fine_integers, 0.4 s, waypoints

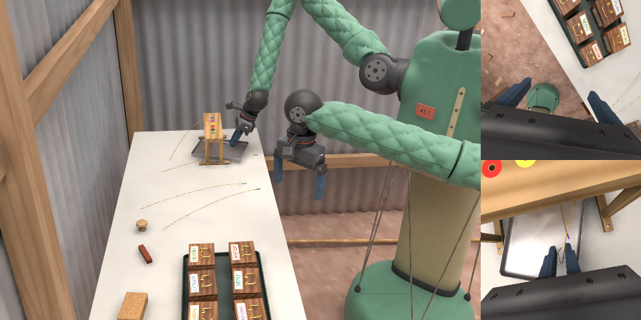R 319 -736 825, 32 -33 -89, -71 -71 1, 16. L 783 -115 1092, 0 0 -100, 0 -100 0, 110. Camera 1665 443 1740, -67 -56 -49, -65 76 0
31872,-73566,82529,26667,-11014,6404,1603,78327,-11456,109179,-31390,-1,29,11000

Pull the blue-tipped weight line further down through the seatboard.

32084,-73773,82352,28177,-11629,2938,1600,78314,-11417,109189,-31404,-5,10,11000
